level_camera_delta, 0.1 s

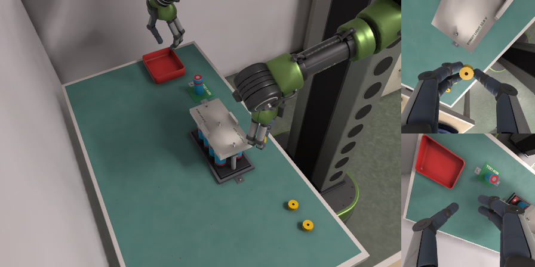R -144 653 932, 0 100 0, 87 0 -49, 35, tips 0 -26 145, 12 26 146, -12 26 146. L 115 696 567, -3 100 0, 55 2 83, 16, tips 0 16 145, 12 -17 146, -12 -17 146. Base. Camera 1557, -4 76 64, 100 6 0

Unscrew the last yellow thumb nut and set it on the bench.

R500500500500500500501t500500500i500500500m500500500 L546531451497569500486t500491497i500509497m500507498 B500500500
